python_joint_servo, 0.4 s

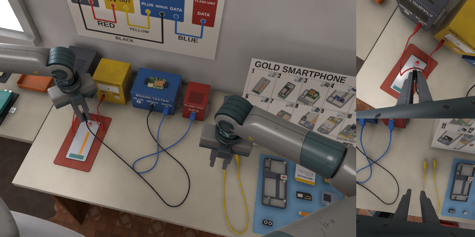R joints 81 58 -93 128 -100 85 -110, 466 -282 136, 0 0 -100, 0 -100 0, 25. L joints 84 39 -100 111 -100 78 -63, 548 179 91, 0 0 -100, 69 -73 0, 11. Torso joints 734. Base. Camera 62 -233 985, 52 10 -85, 23 -97 2
right.servo_j([1.422, 1.018, -1.616, 2.238, -1.739, 1.483, -1.915])
right.gripper.move(0.025)
left.servo_j([1.460, 0.686, -1.753, 1.944, -1.751, 1.364, -1.102])
left.gripper.move(0.011)
torso.move(0.734)
base.move(0.000, 0.000, 0.000)

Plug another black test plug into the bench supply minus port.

left.servo_j([1.467, 0.805, -1.780, 1.751, -1.701, 1.302, -1.965])
left.gripper.move(0.000)
